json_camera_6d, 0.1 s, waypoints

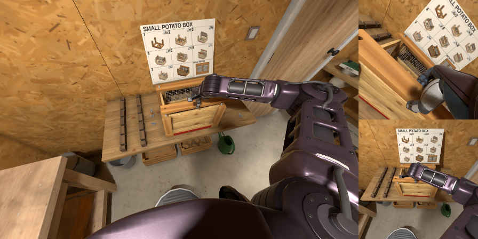R 84 -84 603, 4 57 82, -25 -79 57, 38, tips 13 13 105, 17 64 105, 4 64 105, -10 64 102, -23 60 92. Base. Head -11 54. Camera 701, 0 -58 -81
{"arm": {"position": [0.084, -0.084, 0.603], "rotation": [-0.967, 0.230, -0.108, -0.250, -0.786, 0.566], "gripper": 0.038, "thumb": [0.013, 0.013, 0.105], "index": [0.017, 0.064, 0.105], "middle": [0.004, 0.064, 0.105], "ring": [-0.010, 0.064, 0.102], "little": [-0.023, 0.060, 0.092]}, "base": [0.000, 0.000, 0.000], "head": [-0.199, 0.950]}

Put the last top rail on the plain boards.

{"arm": {"position": [0.083, -0.083, 0.605], "rotation": [-0.967, 0.231, -0.109, -0.252, -0.785, 0.566], "gripper": 0.023, "thumb": [0.014, 0.041, 0.097], "index": [0.017, 0.049, 0.102], "middle": [0.003, 0.056, 0.103], "ring": [-0.010, 0.062, 0.102], "little": [-0.023, 0.061, 0.092]}, "base": [0.000, 0.001, 0.000], "head": [-0.199, 0.949]}
